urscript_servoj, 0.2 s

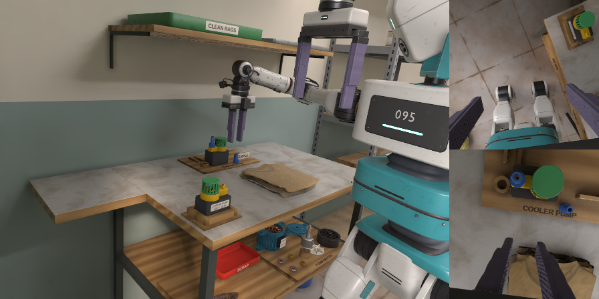R joints 91 110 -77 107 -86 103 -107, 256 -570 140, 1 0 -100, -97 -26 -1, 36. L joints 140 -1 -100 68 140 -100 69, 369 -51 371, 0 0 -100, 0 -100 0, 128. Torso joints 301. Base. Camera 862 453 431, -47 -84 -27, -88 46 9
servoj([1.5881, 1.9138, -1.3478, 1.8687, -1.5020, 1.7955, -1.8674]) # right
rq_move(184) # right
servoj([2.4487, -0.0131, -1.7492, 1.1843, 2.4519, -1.7467, 1.1972]) # left
rq_move(0) # left
set_torso([0.301])
set_base([0.000, 0.000, 0.0000])

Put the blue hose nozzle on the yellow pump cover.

servoj([1.5690, 1.9949, -1.3610, 1.7845, -1.5212, 1.7691, -2.0347]) # right
rq_move(190) # right
servoj([2.4492, -0.0145, -1.7492, 1.1820, 2.4518, -1.7483, 1.1966]) # left
set_base([0.000, 0.000, 0.0003])
